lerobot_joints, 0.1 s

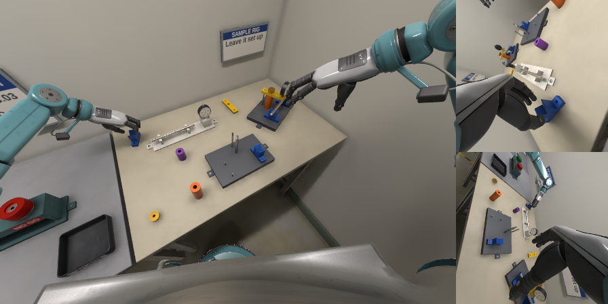R joints 58 58 -19 122 87 -89 -26, 458 -260 1063, 29 -11 -95, 34 94 0, 96, tips 15 -12 123, 21 106 124, 4 106 125. L joints 67 47 -52 62 100 -68 -91, 615 341 865, 34 4 -94, -9 100 1, 36, tips 15 -21 124, 21 -72 125, 4 -72 125. Torso joints 265. Base. Head -6 55. Camera 157 -8 1309, 57 -6 -82, -10 -99 0
{"right_j1.pos": 58.4, "right_j2.pos": 57.7, "right_j3.pos": -18.5, "right_j4.pos": 122.4, "right_j5.pos": 87.2, "right_j6.pos": -89.5, "right_j7.pos": -25.6, "right_grip.pos": 100, "right_thumb_x.pos": 15.0, "right_thumb_y.pos": -12.0, "right_thumb_z.pos": 123.1, "right_index_x.pos": 21.2, "right_index_y.pos": 105.6, "right_index_z.pos": 124.3, "right_middle_x.pos": 4.0, "right_middle_y.pos": 106.3, "right_middle_z.pos": 125.3, "left_j1.pos": 67.2, "left_j2.pos": 47.2, "left_j3.pos": -51.5, "left_j4.pos": 61.6, "left_j5.pos": 99.6, "left_j6.pos": -68.1, "left_j7.pos": -91.3, "left_grip.pos": 37, "left_thumb_x.pos": 15.2, "left_thumb_y.pos": -21.4, "left_thumb_z.pos": 124.5, "left_index_x.pos": 20.6, "left_index_y.pos": -72.1, "left_index_z.pos": 125.3, "left_middle_x.pos": 3.7, "left_middle_y.pos": -72.4, "left_middle_z.pos": 125.2, "t1.pos": 265.1, "forward.pos": 0.0, "left.pos": 0.0, "turn_left.pos": 0.0, "pan.pos": -6.0, "tilt.pos": 54.7}

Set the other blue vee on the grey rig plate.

{"right_j1.pos": 58.4, "right_j2.pos": 57.7, "right_j3.pos": -18.5, "right_j4.pos": 122.4, "right_j5.pos": 87.2, "right_j6.pos": -89.5, "right_j7.pos": -25.6, "right_grip.pos": 100, "right_thumb_x.pos": 15.0, "right_thumb_y.pos": -12.0, "right_thumb_z.pos": 123.1, "right_index_x.pos": 21.2, "right_index_y.pos": 105.6, "right_index_z.pos": 124.3, "right_middle_x.pos": 4.0, "right_middle_y.pos": 106.3, "right_middle_z.pos": 125.3, "left_j1.pos": 65.3, "left_j2.pos": 45.6, "left_j3.pos": -51.2, "left_j4.pos": 58.8, "left_j5.pos": 99.5, "left_j6.pos": -66.7, "left_j7.pos": -94.2, "left_grip.pos": 37, "left_thumb_x.pos": 14.5, "left_thumb_y.pos": -21.1, "left_thumb_z.pos": 124.5, "left_index_x.pos": 20.6, "left_index_y.pos": -71.4, "left_index_z.pos": 125.3, "left_middle_x.pos": 3.8, "left_middle_y.pos": -71.6, "left_middle_z.pos": 125.2, "t1.pos": 265.0, "forward.pos": 0.0, "left.pos": -0.3, "turn_left.pos": 0.0, "pan.pos": -6.0, "tilt.pos": 54.7}
